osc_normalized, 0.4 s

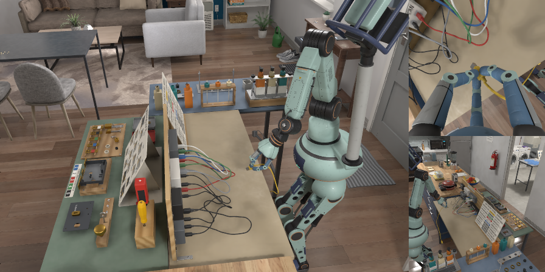R 369 201 987, 54 -7 -84, -82 -27 -51, 6, tips 0 -5 145, 13 7 146, -12 6 146. Base. Camera 701 1352 1965, -8 -82 -57, -99 11 -2

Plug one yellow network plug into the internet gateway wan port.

[0.190, 0.605, 0.240, 0.134, -0.111, 0.121, 1.00, 0.000, -0.006, 0.002, 0.000, 0.000, 0.000, 0.000, 0.006, 0.000, 0.000, 0.000, 0.000]
